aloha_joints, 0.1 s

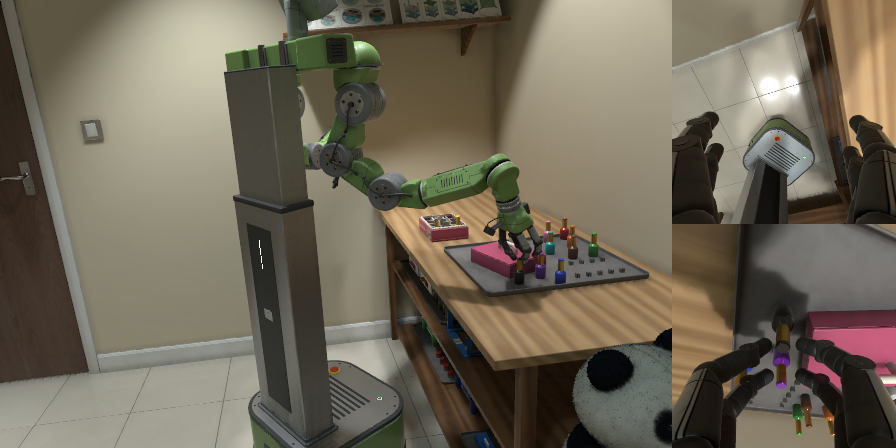R joints 66 -26 70 63 55 -116 -100, 314 -561 83, 33 -8 -94, 25 97 0, 23, tips 18 -19 147, 18 20 146, -18 19 146, -18 -19 147. L joints 20 -16 82 46 120 148 -132, 474 341 147, 0 0 -100, 62 -79 0, 126, tips 18 74 147, 18 -74 147, -18 -74 147, -18 74 147. Torso joints 674. Base. Camera -867 -1296 581, 58 77 -27, 78 -62 -8
[0.353, -0.278, 1.437, 0.810, 2.094, 2.581, -2.305, 1.00, 0.018, 0.074, 0.147, 0.018, -0.074, 0.147, -0.018, -0.074, 0.147, -0.018, 0.074, 0.147, 1.160, -0.446, 1.219, 1.102, 0.952, -2.027, -1.747, 0.18, 0.018, -0.019, 0.147, 0.018, 0.020, 0.146, -0.018, 0.019, 0.146, -0.018, -0.019, 0.147, 0.674, 0.000, 0.000, 0.000]

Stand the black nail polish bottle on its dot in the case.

[0.353, -0.278, 1.437, 0.810, 2.094, 2.581, -2.305, 1.00, 0.018, 0.074, 0.147, 0.018, -0.074, 0.147, -0.018, -0.074, 0.147, -0.018, 0.074, 0.147, 1.159, -0.449, 1.218, 1.105, 0.949, -2.024, -1.748, 0.18, 0.018, -0.018, 0.147, 0.018, 0.019, 0.146, -0.018, 0.019, 0.146, -0.018, -0.018, 0.147, 0.674, 0.000, 0.000, 0.000]
